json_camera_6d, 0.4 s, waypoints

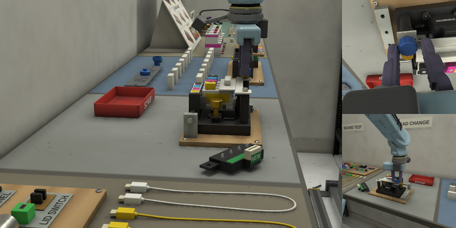R 146 -96 1005, 0 96 27, -4 27 -96, 27. Base. Camera 1141, -1 -96 -27
{"arm": {"position": [0.146, -0.096, 1.005], "rotation": [0.999, 0.006, -0.037, -0.038, 0.272, -0.962], "gripper": 0.027}, "base": [0.000, 0.000, 0.000]}

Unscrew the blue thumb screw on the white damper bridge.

{"arm": {"position": [0.140, -0.094, 1.000], "rotation": [0.792, -0.167, 0.588, 0.611, 0.210, -0.763], "gripper": 0.012}, "base": [0.000, 0.000, 0.000]}
